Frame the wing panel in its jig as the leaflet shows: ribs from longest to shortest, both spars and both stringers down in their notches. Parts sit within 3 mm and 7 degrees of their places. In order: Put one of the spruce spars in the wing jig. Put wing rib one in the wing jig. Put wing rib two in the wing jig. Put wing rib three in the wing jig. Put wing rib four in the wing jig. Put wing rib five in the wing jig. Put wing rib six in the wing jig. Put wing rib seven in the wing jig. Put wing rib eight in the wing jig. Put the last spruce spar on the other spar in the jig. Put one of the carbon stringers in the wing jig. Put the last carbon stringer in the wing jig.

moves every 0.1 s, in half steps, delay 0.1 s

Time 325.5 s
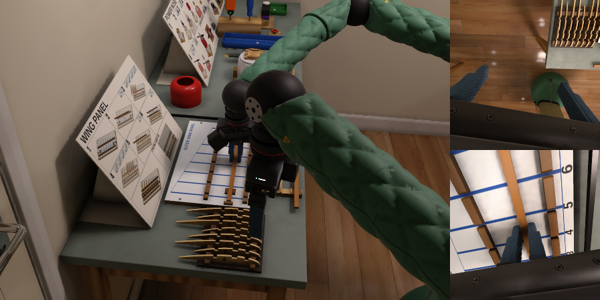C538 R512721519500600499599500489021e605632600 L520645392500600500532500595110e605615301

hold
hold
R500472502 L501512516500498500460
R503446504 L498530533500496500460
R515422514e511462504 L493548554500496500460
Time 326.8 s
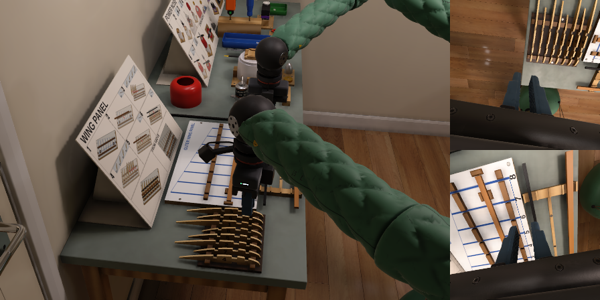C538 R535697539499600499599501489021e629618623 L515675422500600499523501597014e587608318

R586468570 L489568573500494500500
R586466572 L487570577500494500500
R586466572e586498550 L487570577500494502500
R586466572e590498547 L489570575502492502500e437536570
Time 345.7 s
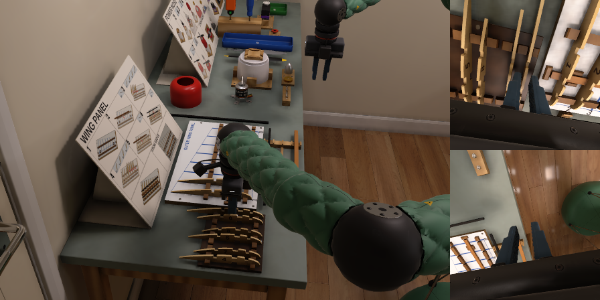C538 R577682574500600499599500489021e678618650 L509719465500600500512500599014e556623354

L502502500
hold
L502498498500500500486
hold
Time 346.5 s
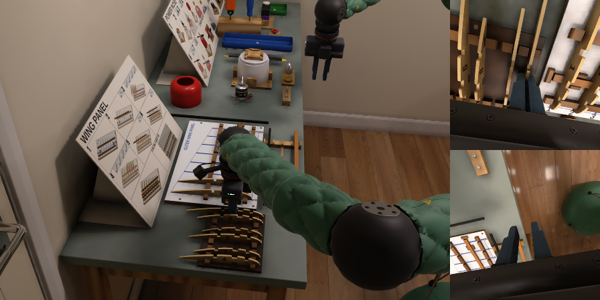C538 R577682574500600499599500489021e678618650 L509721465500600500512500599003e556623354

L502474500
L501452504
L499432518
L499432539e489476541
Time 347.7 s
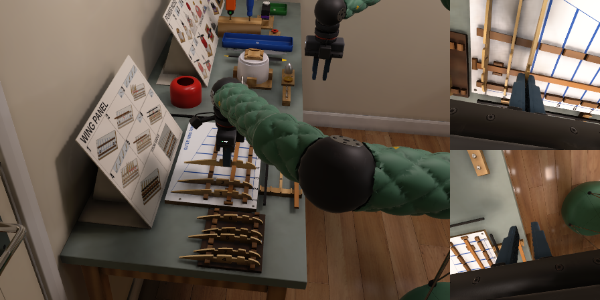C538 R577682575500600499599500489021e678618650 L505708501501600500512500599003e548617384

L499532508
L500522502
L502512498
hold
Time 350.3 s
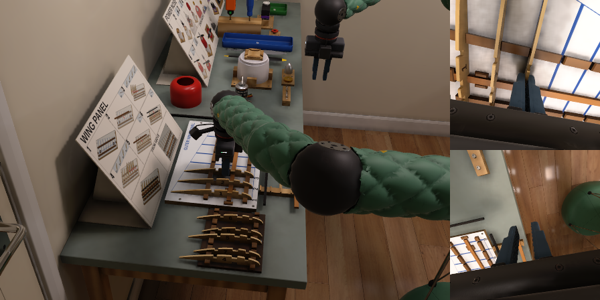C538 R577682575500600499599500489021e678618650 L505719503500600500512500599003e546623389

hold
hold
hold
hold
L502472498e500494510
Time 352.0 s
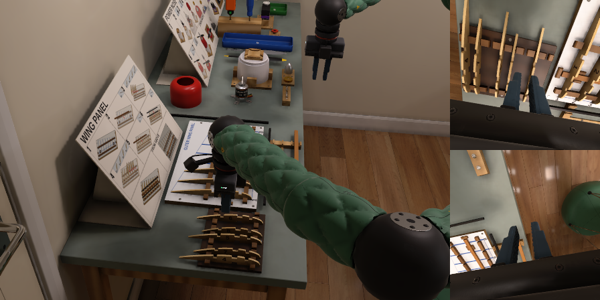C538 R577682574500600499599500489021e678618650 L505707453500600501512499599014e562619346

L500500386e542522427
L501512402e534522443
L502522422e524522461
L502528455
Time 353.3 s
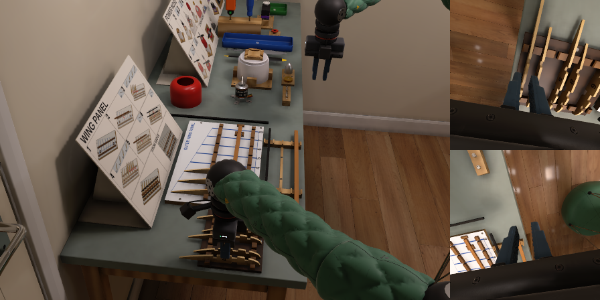C538 R577682574500600499599500489021e678618650 L505714427500600501512499599014e574626325

hold
hold
L504508499
L504520499
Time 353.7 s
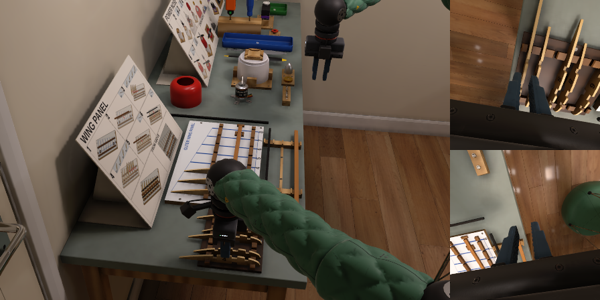C538 R577682574500600499599500489021e678618650 L505714427500600500512500599014e574626325

L502526500
L502524502
L502516502
L502508500
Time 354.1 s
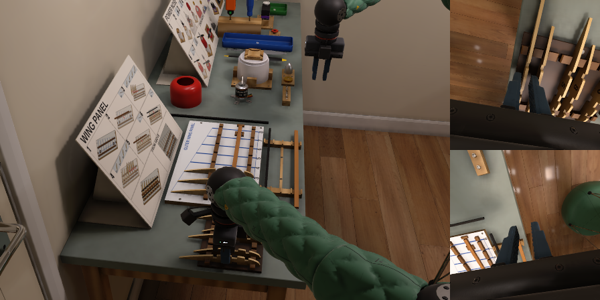C538 R577682574500600499599500489021e678618650 L505720427500600500512499599014e573628325

L502500500
hold
L502496500500500500486
hold
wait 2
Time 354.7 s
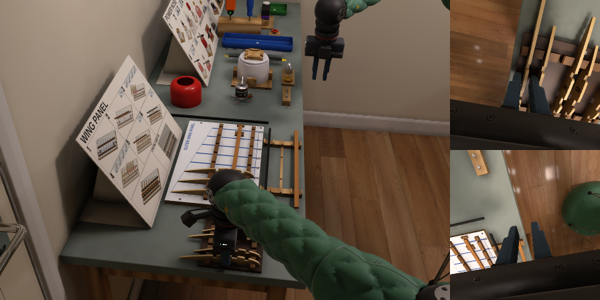C538 R577682574500600499599500489021e678618650 L505721427500600501512499599014e573629325

hold
hold
hold
hold
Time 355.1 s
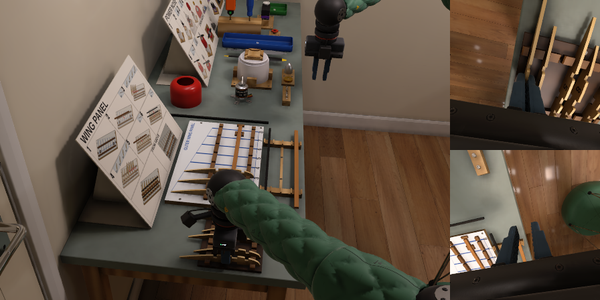C538 R577682574500600499599500489021e678618650 L505721427500600500512500599003e573629325

L502474502e494488511
L503450506
L502430524
L505432548
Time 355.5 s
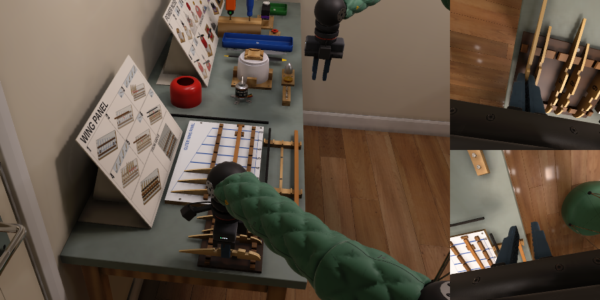C538 R577682574500600499599500489021e678618650 L505714428500600501512499599003e574627325

L504452579e459468566
L503480597
L502492611
L504496611e444490597
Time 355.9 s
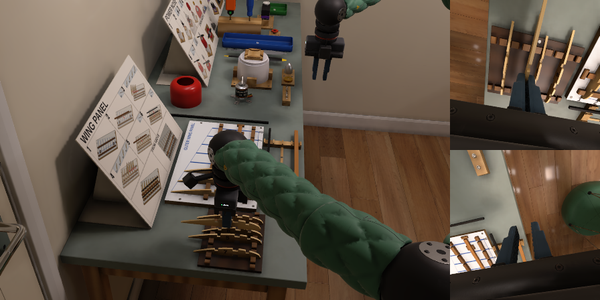C538 R577682574500600499599500489021e678618650 L505706445500600500512500599003e568621335

L506496611e449488601
L505494609e453492600
L505496609e455498601
L503496609e458500605
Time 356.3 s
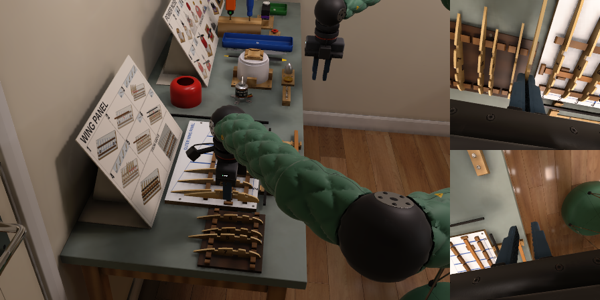C538 R577682574500600499599500489021e678618650 L506706468500600500512500599003e558618354

L503498607e462504606
L504496611e465506610
L505496607e470508607
L505498605e474510606
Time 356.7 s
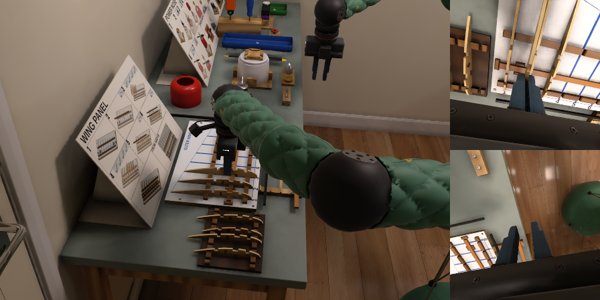C538 R577682575500600499599500489021e678618650 L506706491501600500512500599003e551616374

L504502599e478514604
L503508587e482520593
L503524560e484528572
L502536536
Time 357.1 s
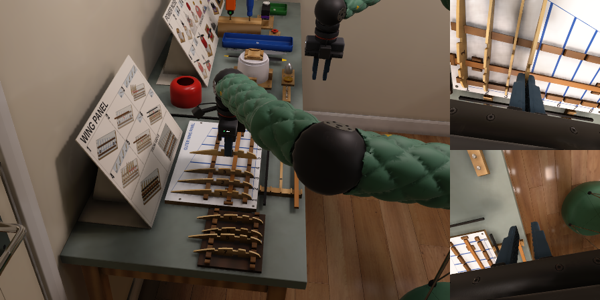C538 R577682575500600499599500489021e678618650 L507708512501600500512500599003e547617394

L500532512
L500524502
L502512498
hold
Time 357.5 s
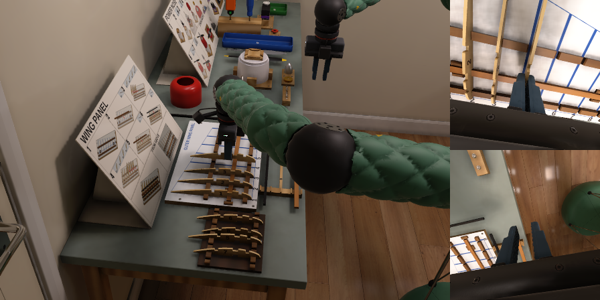C538 R577682574500600499599500489021e678618650 L506715515500600500512500599003e545621399

L502496498
hold
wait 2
L501498496
L501498494
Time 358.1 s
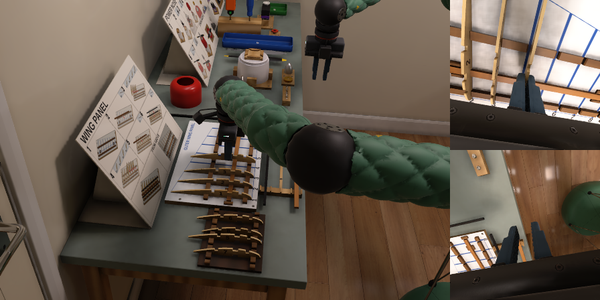C538 R577682575500600499599500489021e678618650 L507715515500600500512500599003e545621399

hold
hold
hold
L500502498
L500506498
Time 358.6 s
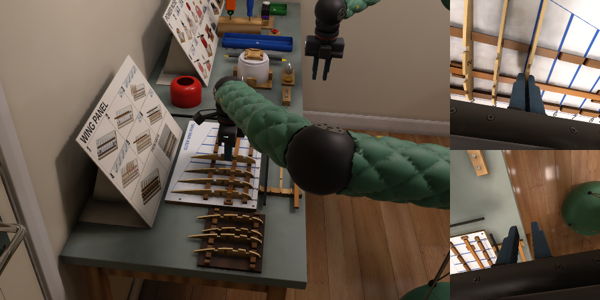C538 R577682575500600499599500489021e678618650 L507715514500600500512500599003e545622399

L500510498
L502512498500498502500
L502512498
L502512498500500500500
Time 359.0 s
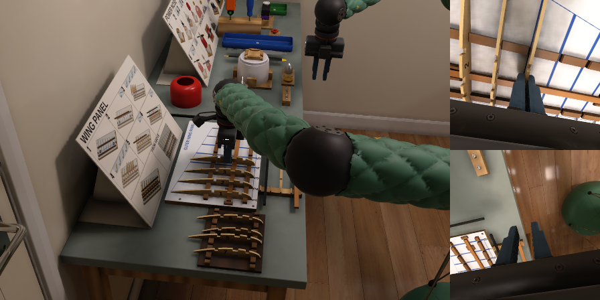C538 R577682575500600499599500489021e678618650 L506717514500600500511500599003e545623399

hold
L502500498
hold
hold
L502498498500500500511
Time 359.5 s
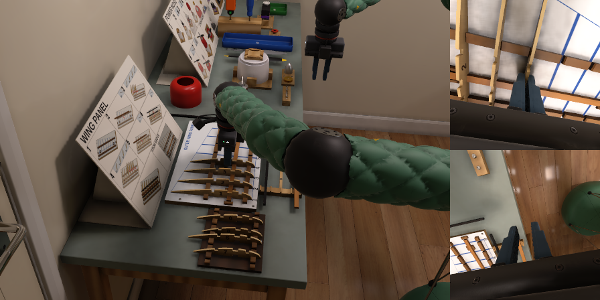C538 R577682575500600499599500489021e678618650 L506719514500600500511500599003e545624399

hold
hold
hold
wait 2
L502474498e500496512
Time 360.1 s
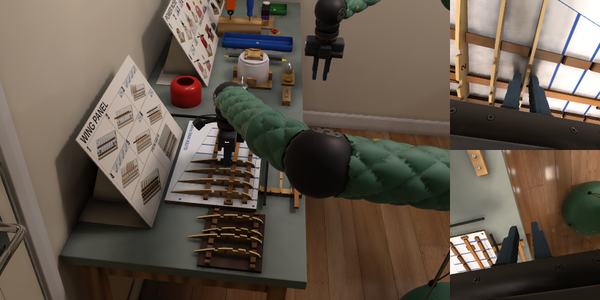C538 R577682575500600499599500489021e678618650 L506719514500600500511500599014e545624399

L501450494e505482503
L501436473e507478481
L502438445e509480458
L501458414e512488431
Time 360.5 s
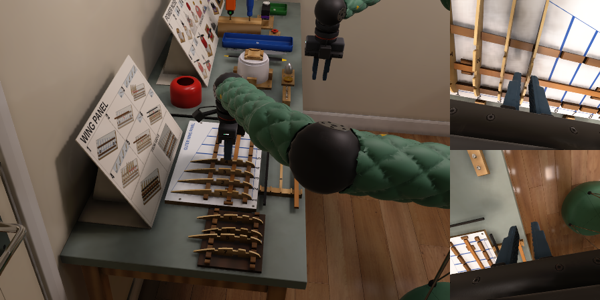C538 R577682575500600499599500489021e678618650 L506710511500600500511500599014e546619396

L502482398e514500418
L501496390e515510414
L501498390e517510416
L503500390e521512415
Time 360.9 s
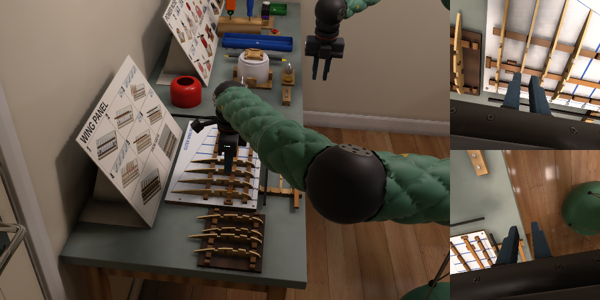C538 R577682574500600499599500489021e678618650 L506706490500600501512499599014e550616378

L503498392e524514417
L503498390e528514416
L503496392e530514419
L503498390e533514423
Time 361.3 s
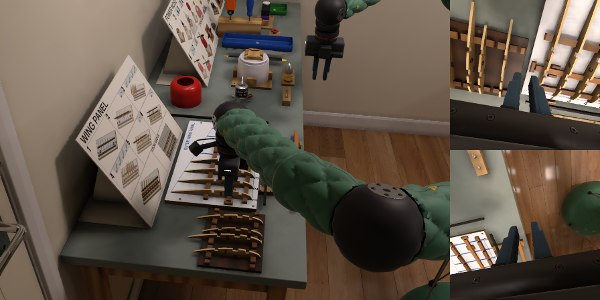C538 R577682574500600499599500489021e678618650 L507706467500600501512499599014e556617357

L501502394e534520427
L500512411e528522440
L502524431e517524460
L503530459e505520483
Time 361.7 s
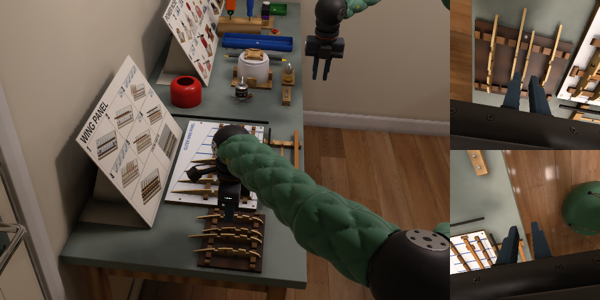C538 R577682574500600499599500489021e678618650 L507708447500600501512499599014e565620340

L501528484
L502516498
hold
hold
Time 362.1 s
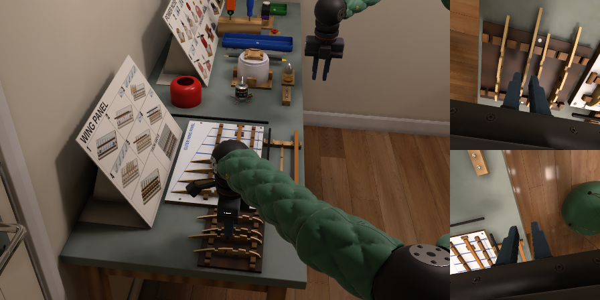C538 R577682574500600499599500489021e678618650 L507714443500600500511500599014e566623336

hold
hold
hold
L503498504
hold
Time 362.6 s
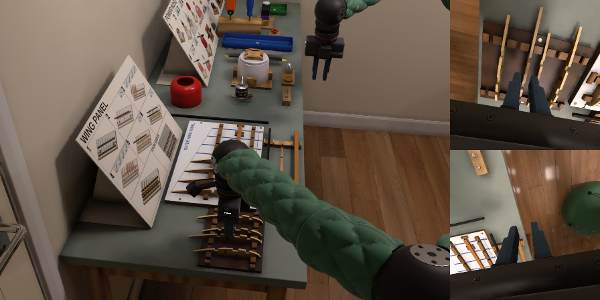C538 R577682574500600499599500489021e678618650 L507714443500600500511500599014e567623336

hold
hold
L502508500
L502520500
L500528500
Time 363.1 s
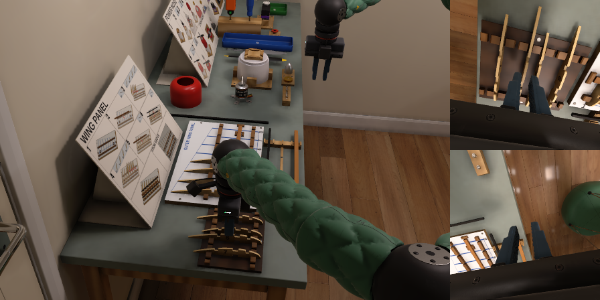C538 R577682574500600499599500489021e678618650 L507714443500600500511500599014e566624336

L500524500
L502516500
L502508500
hold
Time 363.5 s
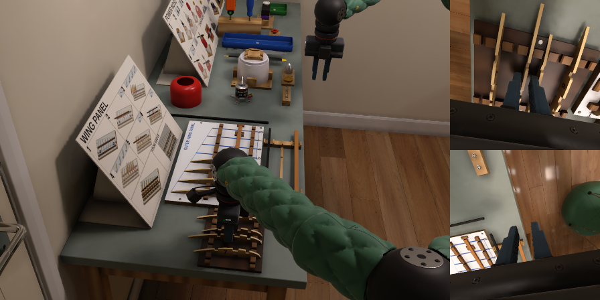C538 R577682574500600499599500489021e678618650 L507720443500600500511500599014e565626337

hold
L502498500500500500486
hold
hold
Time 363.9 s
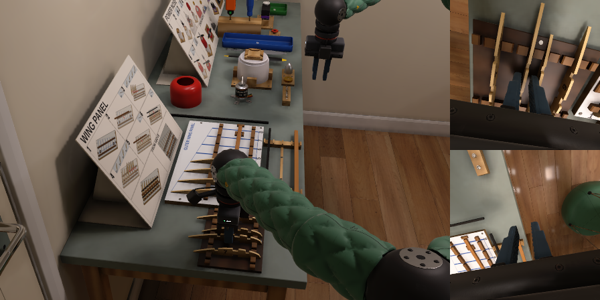C538 R577682574500600499599500489021e678618650 L507720443500600500511500599014e565626337

L502496500
hold
hold
L502470500e497492507
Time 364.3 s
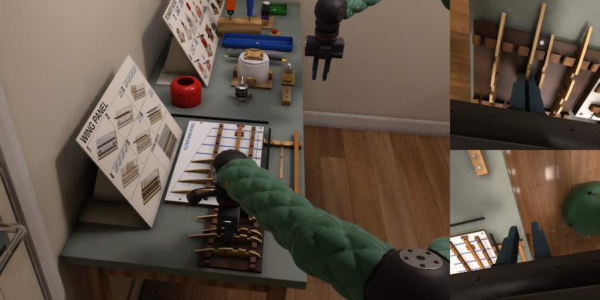C538 R577682574500600499599500489021e678618650 L507721443500600500511500599003e565626337

L503446506e499480508
L503430528e490472526
L502432557e478470549
L503454585e463474576
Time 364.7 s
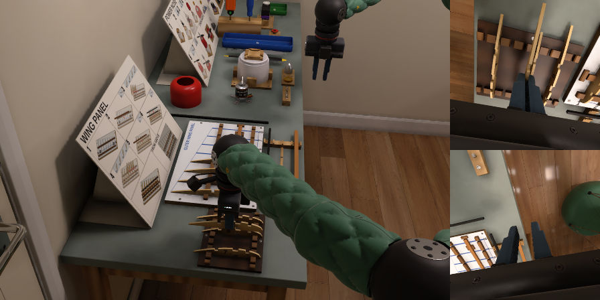C538 R577682574500600500599500489021e678618650 L507710447500600500512500599003e566622338

L503480605e452486596
L503496617e447494611
L503498617e451498612
L504496615e458500607
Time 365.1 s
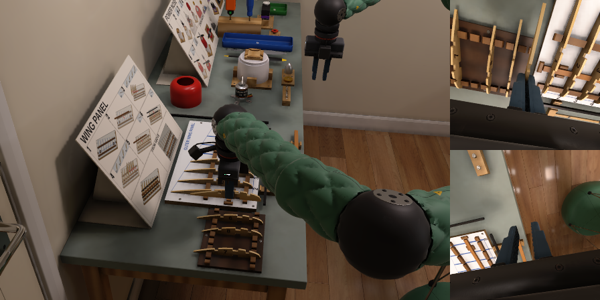C538 R577682574500600499599500489021e678618650 L507706469501600500511500599003e558617355

L506496615e461502613
L504494615e466504614
L504496613e470508615
L504498613e474514614
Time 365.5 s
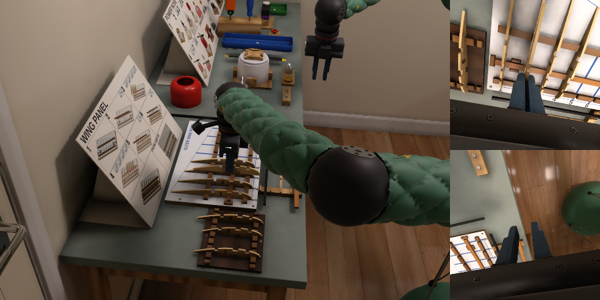C538 R577682574500600499599500489021e678618650 L508706494500600500511500599003e550616376

L502498613e478516616
L503500605e483518611
L503508595502500502500e488522602
L502522569
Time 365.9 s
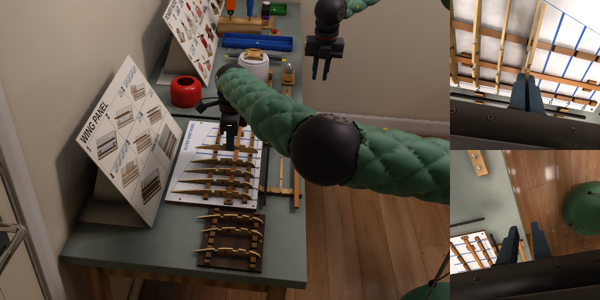C538 R577682575500600499599500489021e678618650 L508707517501600500511500599003e546617398

L502534542
L501536516
L502526502
L502510498
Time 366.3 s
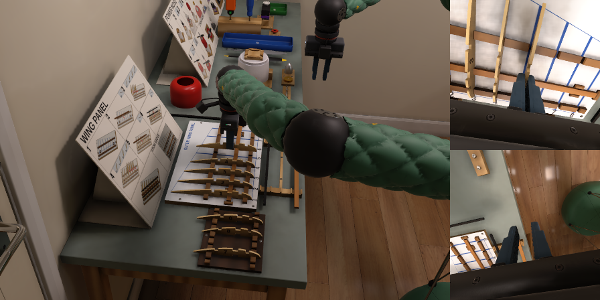C538 R577682574500600499599500489021e678618650 L508714526500600500511500599003e545621409

L502502498
hold
hold
hold
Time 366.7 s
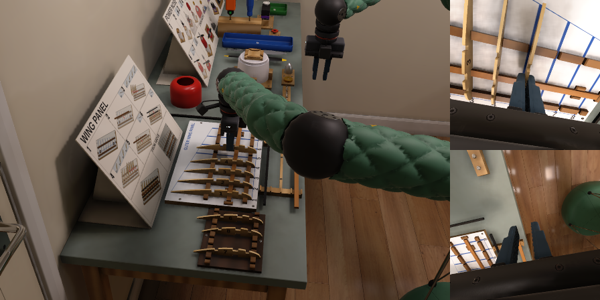C538 R577682575500600499599500489021e678618650 L508715526500600501511499599003e545622409

hold
hold
L501498494
hold
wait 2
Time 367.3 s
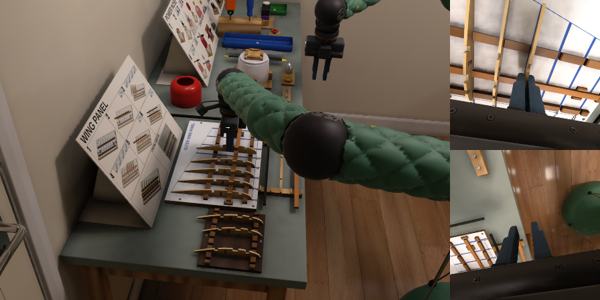C538 R577682575500600499599500489021e678618650 L508715525500600501511499599003e545622408

L500500500
L500506500
L502510500
L502512498
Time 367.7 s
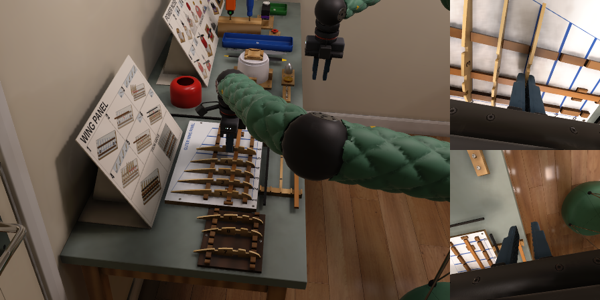C538 R577682575500600499599500489021e678618650 L508716525500600501511499599003e545623409

L502512498
L502512498
hold
L500498498
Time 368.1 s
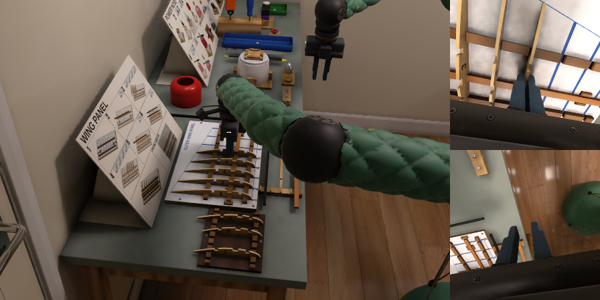C538 R577682574500600499599500489021e678618650 L508719525500600500511500599003e544625409

Le499504516
hold
hold
L502498498500500500511
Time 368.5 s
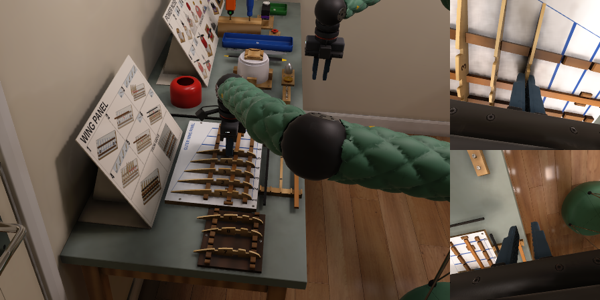C538 R577682575500600499599500489021e678618650 L508719525500600500511500599003e544623410

hold
hold
hold
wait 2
L502470498
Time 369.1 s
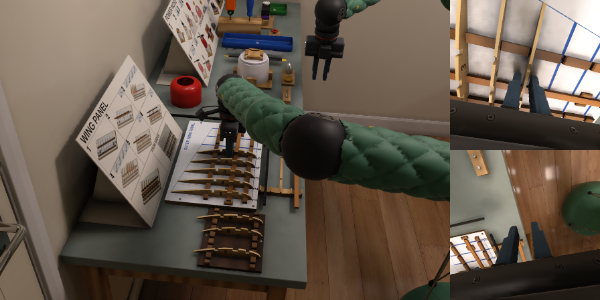C538 R577682575500600499599500489021e678618650 L508719525500600500511500599014e544624410

L501446494
L502434467
L504442434e507478446
L501460404e508484421
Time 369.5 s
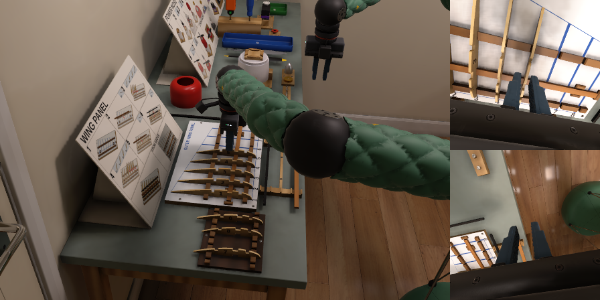C538 R577682575500600499599500489021e678618650 L508711523500600500511500599014e545620406

L502482388e510496409
L503498380e512506406
L503498382e516508406
L503498382e520508405
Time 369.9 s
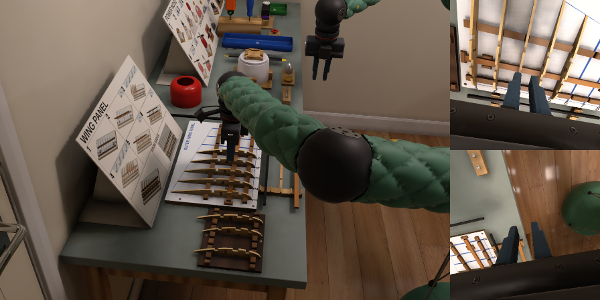C538 R577682574500600499599500489021e678618650 L508706502500600501512499599014e548616385

L503498384e522512409
L503498384e526512408
L504500386e529514412
L504510400e524520429
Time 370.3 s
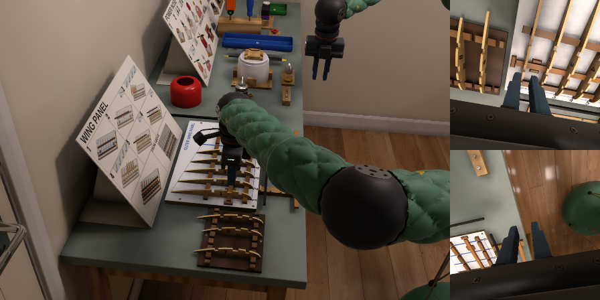C538 R577682575500600499599500489021e678618650 L509707477500600501511499599014e555616363

L503524414e518526444
L501530451e506524475
L500530480e496518499
L501520496e490514512
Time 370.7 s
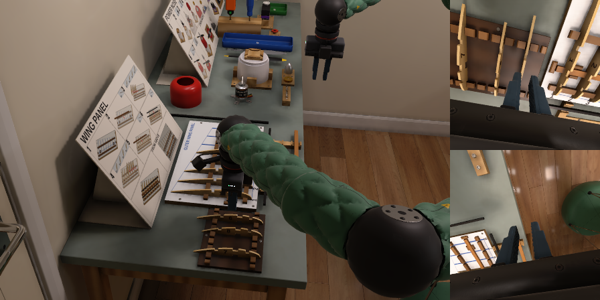C538 R577682574500600499599500489021e678618650 L509711460500600501511499599014e560620349

hold
hold
hold
hold
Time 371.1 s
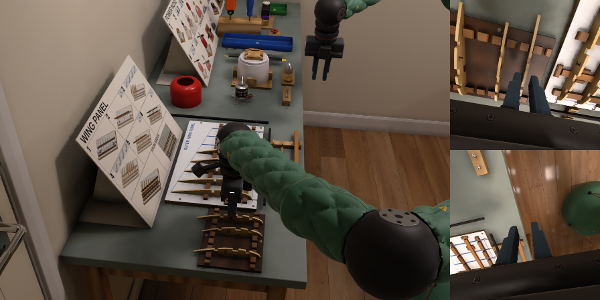C538 R577682574500600499599500489021e678618650 L509714459500600500511500599014e560621349

hold
L502496502
hold
hold
L502498500
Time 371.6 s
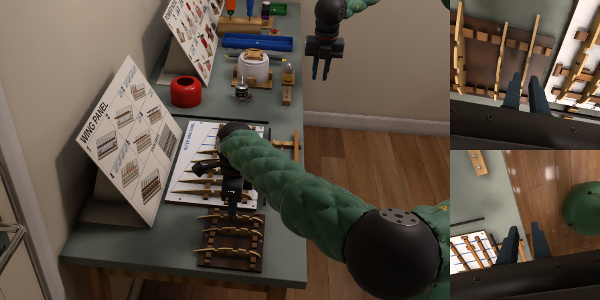C538 R577682574500600499599500489021e678618650 L509713460500600500511500599014e560621349

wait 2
L500508500
L500520500
L500528498
L502526498
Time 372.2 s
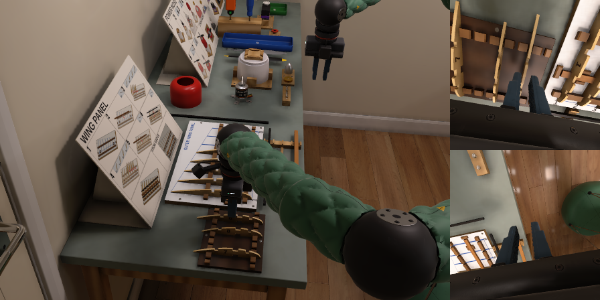C538 R577682574500600499599500489021e678618650 L509716460500600500511500599014e559622349

L504518499
L502508500
hold
hold
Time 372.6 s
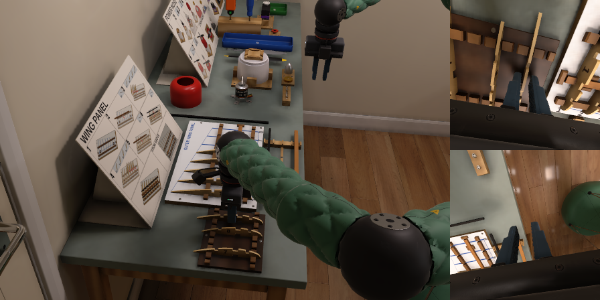C538 R577682574500600499599500489021e678618650 L509720460500600500511500599014e558624350

L502498500500502500486
hold
hold
hold
